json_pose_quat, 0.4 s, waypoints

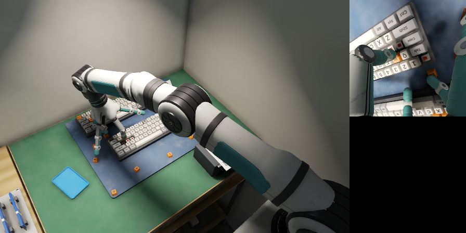R 723 102 48, -24 -18 -95, 96 10 -26, 74, tips 0 -45 147, 113 -37 129, 27 37 147, -26 36 147, -113 -36 129. Base. Camera 107 382 895, 48 -45 -75, -63 -77 5
{"arm": {"position": [0.723, 0.102, 0.048], "rotation": [0.030, -0.654, -0.741, 0.147], "gripper": 0.074, "thumb": [0.000, -0.045, 0.147], "index": [0.113, -0.037, 0.129], "middle": [0.027, 0.037, 0.147], "ring": [-0.026, 0.036, 0.147], "little": [-0.113, -0.036, 0.129]}, "base": [0.000, 0.000, 0.000]}

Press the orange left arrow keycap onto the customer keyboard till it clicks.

{"arm": {"position": [0.722, 0.101, 0.058], "rotation": [0.030, -0.655, -0.741, 0.148], "index": [0.112, -0.037, 0.129], "ring": [-0.026, 0.037, 0.147], "little": [-0.114, -0.037, 0.128]}}
